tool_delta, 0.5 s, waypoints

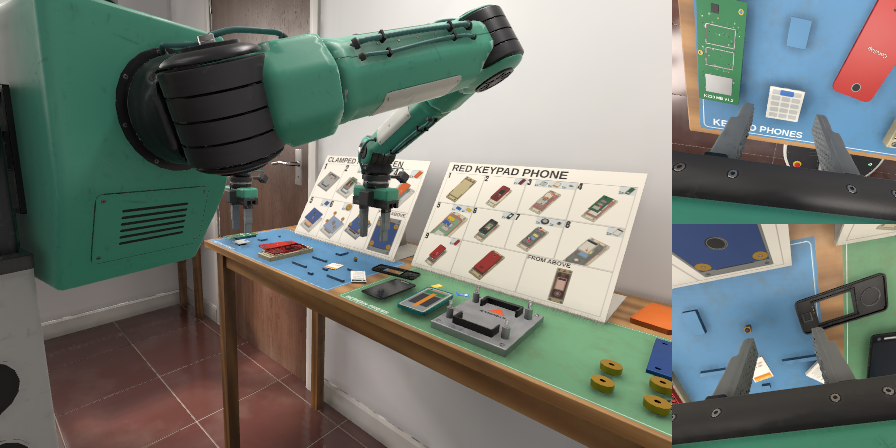R 101 221 928, 0 100 0, 70 0 -71, 54. L -278 251 1105, -1 100 -1, 70 0 -71, 58. Base. Camera 305, 1 21 98, 100 -3 0

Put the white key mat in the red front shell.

R500500500500500500500 L499501534501500501492 B500500500
